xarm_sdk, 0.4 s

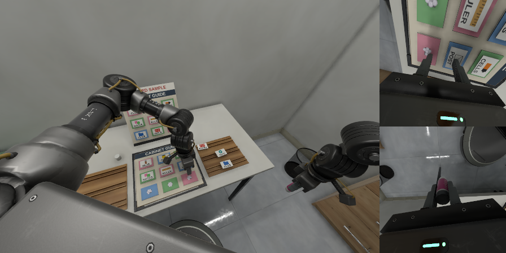R 410 -330 104, 0 0 -100, -71 71 0, 25. L 400 114 28, -7 -11 -99, 81 57 -12, 49. Base. Head 16 47. Camera 127 22 637, 66 19 -73, 28 -96 0
right.set_servo_cartesian([410.3, -330.1, 104.2, 179.7, 0.0, -134.9])
right.set_gripper_position(192)
left.set_servo_cartesian([399.9, 113.9, 28.5, -173.2, 2.8, 125.3])
left.set_gripper_position(381)
base.move(0.0, 0.0, 0.0)
head.move(16.1, 46.9)

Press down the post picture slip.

right.set_servo_cartesian([410.2, -330.6, 103.9, 179.7, -0.1, -134.9])
right.set_gripper_position(0)
left.set_servo_cartesian([400.1, 113.3, 17.9, -173.0, 2.9, 125.5])
